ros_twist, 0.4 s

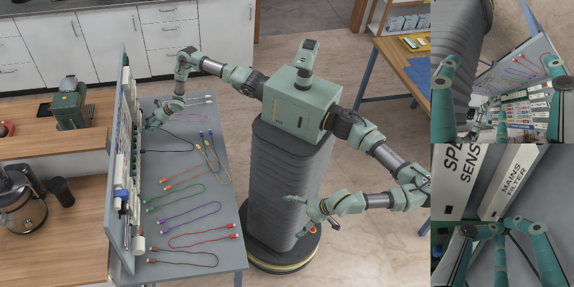R 260 -764 81, 56 -55 -62, -43 44 -79, 5, tips 0 -4 141, 13 3 144, -14 3 144. L 383 230 286, -2 -53 -85, 88 39 -27, 142, tips 0 82 147, 71 -41 147, -71 -41 147. Base. Camera 1120 437 1491, -51 -43 -74, -61 79 -4

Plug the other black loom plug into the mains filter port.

right_twist: {linear: {x: 0.021, y: -0.021, z: 0.001}, angular: {x: -0.01, y: -0.02, z: 0.01}}
right_gripper: {position: 0.016}
right_thumb: {thumb_x: 0.000, thumb_y: -0.003, thumb_z: 0.002}
right_index: {index_x: 0.000, index_y: 0.000, index_z: 0.000}
right_middle: {middle_x: 0.000, middle_y: 0.000, middle_z: 0.000}
left_twist: {linear: {x: 0.000, y: 0.000, z: 0.000}, angular: {x: 0.00, y: 0.00, z: 0.00}}
left_gripper: {position: 0.142}
left_thumb: {thumb_x: 0.000, thumb_y: 0.000, thumb_z: 0.000}
left_index: {index_x: 0.000, index_y: 0.000, index_z: 0.000}
left_middle: {middle_x: 0.000, middle_y: 0.000, middle_z: 0.000}
cmd_vel: {linear: {x: 0.000, y: 0.000}, angular: {z: 0.000}}
